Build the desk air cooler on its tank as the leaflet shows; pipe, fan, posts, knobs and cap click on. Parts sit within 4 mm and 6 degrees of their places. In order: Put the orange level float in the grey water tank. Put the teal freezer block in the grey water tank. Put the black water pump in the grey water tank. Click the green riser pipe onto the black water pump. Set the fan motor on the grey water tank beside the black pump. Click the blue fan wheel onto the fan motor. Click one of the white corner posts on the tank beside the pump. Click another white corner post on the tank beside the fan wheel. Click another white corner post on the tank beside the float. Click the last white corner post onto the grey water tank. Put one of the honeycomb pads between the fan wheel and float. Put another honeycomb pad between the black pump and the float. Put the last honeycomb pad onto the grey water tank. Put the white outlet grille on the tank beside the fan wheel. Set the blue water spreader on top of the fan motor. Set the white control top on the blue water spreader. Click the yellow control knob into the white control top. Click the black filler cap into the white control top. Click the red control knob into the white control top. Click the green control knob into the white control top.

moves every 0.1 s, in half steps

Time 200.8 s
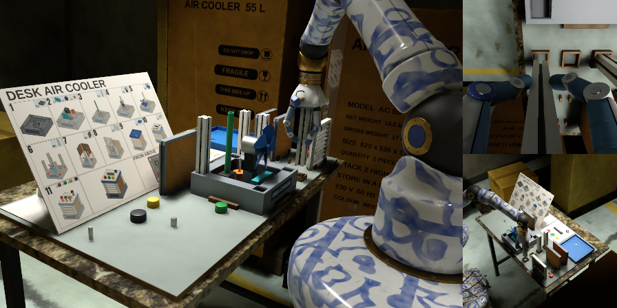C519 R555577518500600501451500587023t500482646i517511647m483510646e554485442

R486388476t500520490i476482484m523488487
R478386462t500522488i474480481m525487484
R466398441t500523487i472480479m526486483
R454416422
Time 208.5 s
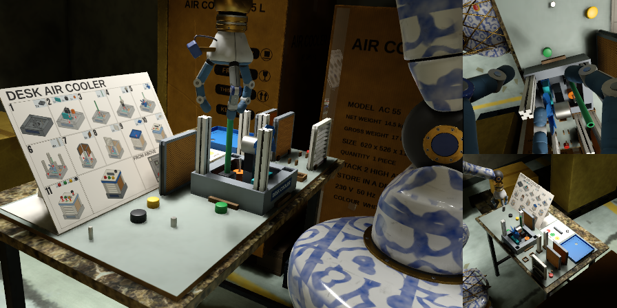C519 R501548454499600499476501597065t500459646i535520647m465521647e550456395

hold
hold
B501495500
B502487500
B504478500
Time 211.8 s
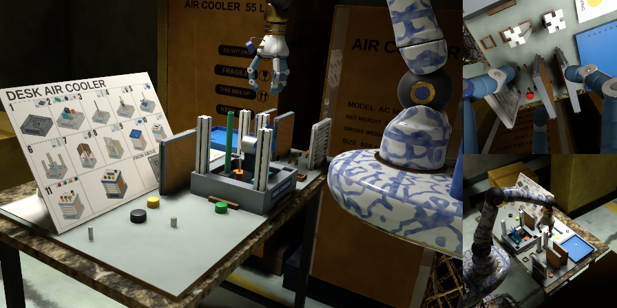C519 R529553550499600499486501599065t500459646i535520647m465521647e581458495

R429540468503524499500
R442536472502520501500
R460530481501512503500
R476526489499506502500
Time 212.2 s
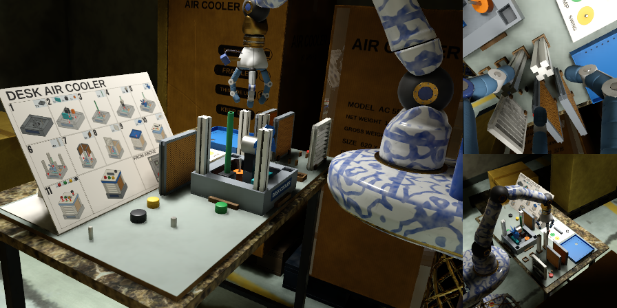C519 R516561544500600500500500600065t500459646i535520647m465521647e571462495

R491514497
R498504499
hold
hold
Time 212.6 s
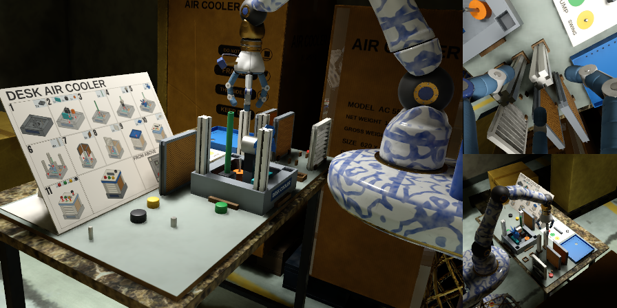C519 R515563543499600500501500600065t500459646i535520647m465521647e570463495

R500526500t500502500i498498500m503498500
R500556500t500505500i496497500m505497500
R500574500
R500580500t500505500i496498500m505497500
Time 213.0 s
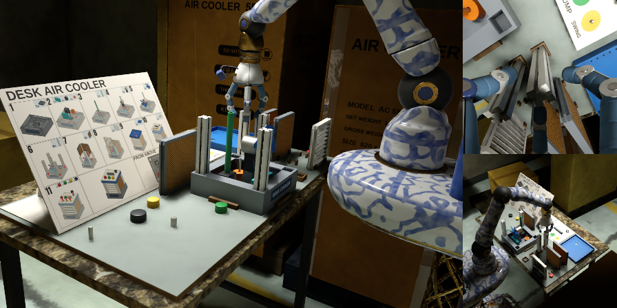C519 R515573543500600500501500600057t500463646i532518647m469518647e566466497

R502578501t500505500i496498500m505497500
R500570500502500501500t500505500i496498500m505497500
R501552498t500505500i496498500m505497500
R500532500t500505500i496498500m505497500
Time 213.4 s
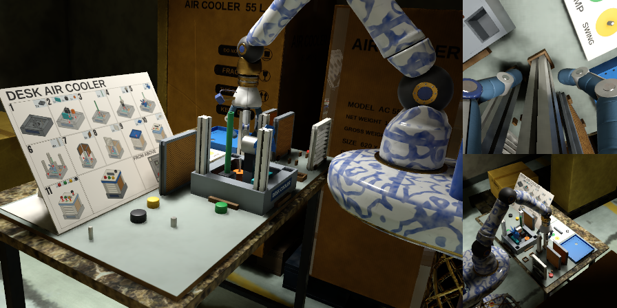C519 R515589543500600500501500600045t500469646i527516647m475515647e560471501

R502516501500500500500t500505500i496498500m505497500
Rt500505500i496497500m505497500
Rt500505500i496497500m505497500
Rt500505500i496497500m505497499
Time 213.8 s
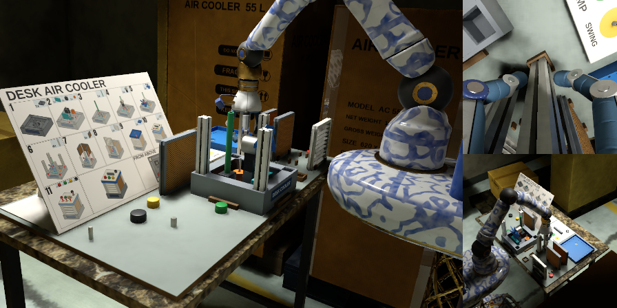C519 R515591543500600500501500600033t500476646i523513647m480512647e559472501

Rt500505500i496498500m505497499
Rt500505500i496498500m502498500
Rt500499500i496498500m500499500
Rt500504498i495497498m506496497
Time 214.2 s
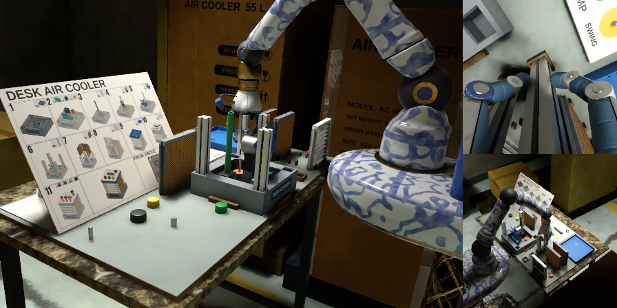C519 R515591543500600500501500600027t500478647i519511647m482511647e559472501

Rt500514494i485491492m517490491
Rt500519491i480488488m522487486
Ri481489489m521487487
Rt500517492
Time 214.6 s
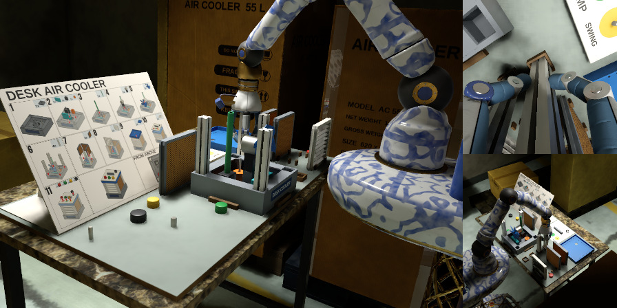C519 R515591543500600500501500600023t500480646i517510646m485511646e559472501

R500494500i482490490
R500470500
R499440497
R496412488m519485488
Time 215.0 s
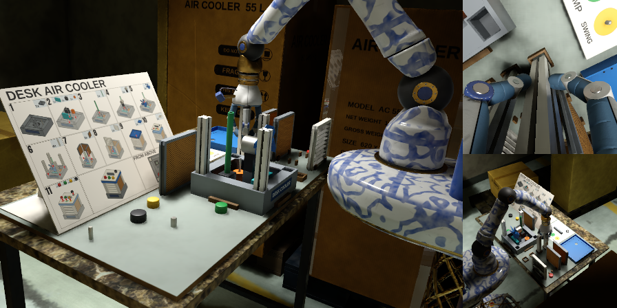C519 R515584543500600500501500600023t500480646i517510646m485511646e562469499

R493400472t500517492i481489489m520484487
R486418444t500520490i478488487m523483484
R479448418498500499500t500522488i476486484m526482481
R477488411t500523487i475486483m527481480
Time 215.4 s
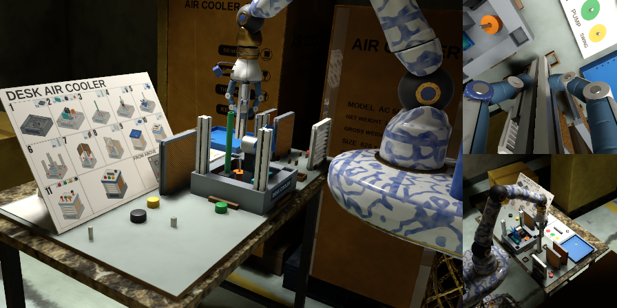C519 R512567531499600500501500600022t500480646i516509645m484510646e570462491

R481520425498500499500t500523488i476486484
R487538455
R494540481t500517492i482490490m521484487
R501526496
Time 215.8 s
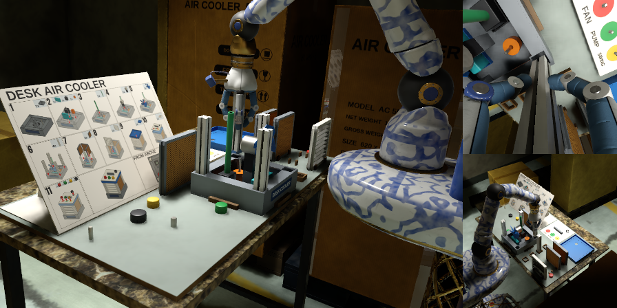C519 R509573520500600499501501600022t500480646i516509645m484510646e567463487

R502508501t500516493i484491491m519484488
Rt500516492m519484487
Rt500517492
R499500502498500499500
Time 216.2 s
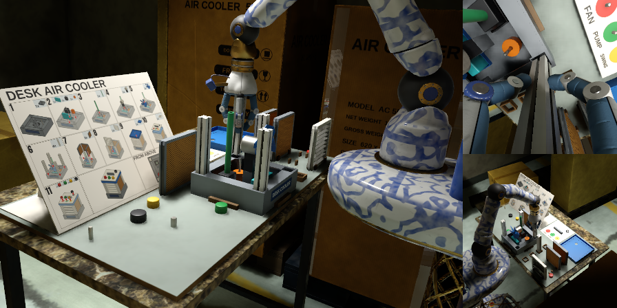C519 R509575520500600499501501600022t500480646i516509645m484510646e567463488

R497502501497500497500
R497504501498498495500
R498508499499498496500
R500510500
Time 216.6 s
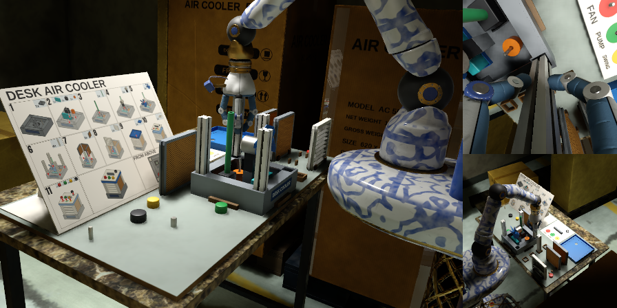C519 R509576521503600498501502600022t500480646i516509645m484510646e565465489

R500510500
R500510500
R500510500
R502512501
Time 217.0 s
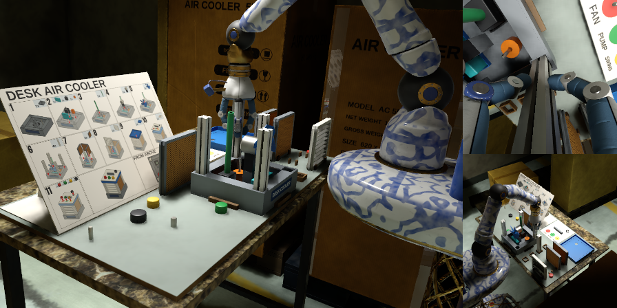C519 R509578521503600498500502600022t500480646i516509645m484510646e563466489

R502512501
R500510500
R500510500
R500510500
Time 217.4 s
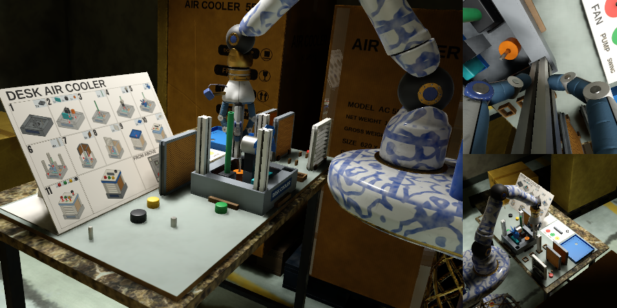C519 R509581521503600498500502600022t500480646i516509645m484510646e562466489

R500510500
R500510500
R500510500t499517492i485491492m519483487
R500510500
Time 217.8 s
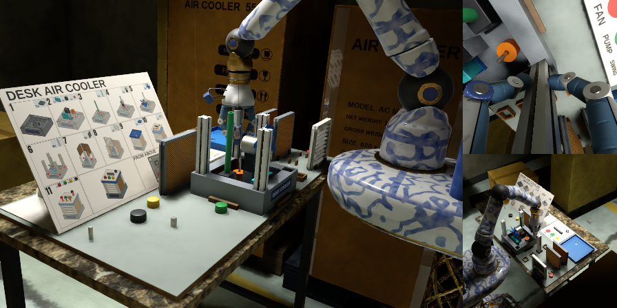C519 R509583521503600498501502600022t500480646i516509645m484510646e561467490

R500512500
R500516500t499520490i483489490m523482484
R500520500t499522488i481488488m525481481
R500524500t500523487i475486483m529484480
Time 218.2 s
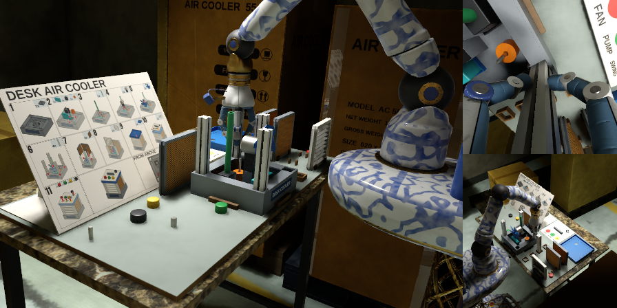C519 R509584521502600498501502600021t500480646i515509645m484509646e561468490

R503528499t500523488
R503528499i476486484m528484481
R502528501
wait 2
R500512500t500515493i484490491m519488489
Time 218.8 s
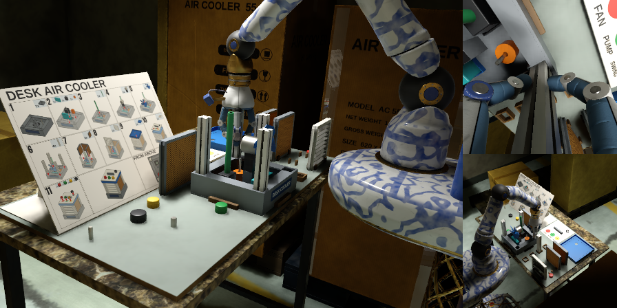C519 R508584521502600498501502600021t500481646i515509644m485510646e560468490

R500498500t500504498i496498498m505497498
R500498500t500499500i501500500m499500500
Rt500499500i501500500m499500500
Rt500499500i501500500m499500500
R500500500t500498499i501501499m499501499
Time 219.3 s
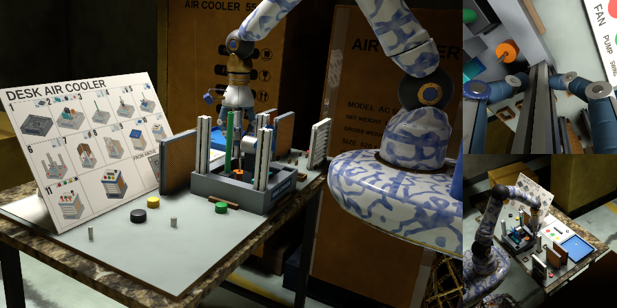C519 R509583521502600498501502600027t500477646i517510645m482512647e561468490

Rt500493500i506504500m493504500
R500498500t500486500i514508501m486507500
R500492500t500484501i517509502m484508501
R500482500i512506501m489506500
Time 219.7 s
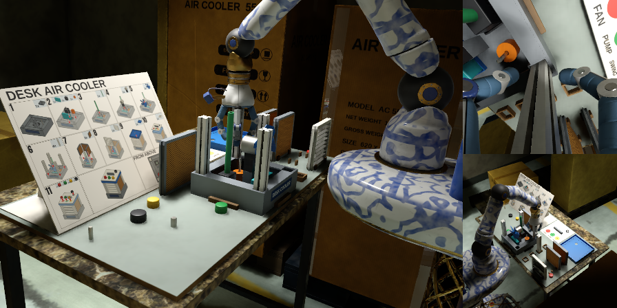C519 R508582521503600498501502600058t500462646i531518646m468519647e561467490

R502462501
R502444501m498501500
R500436500i501501500
R498436499
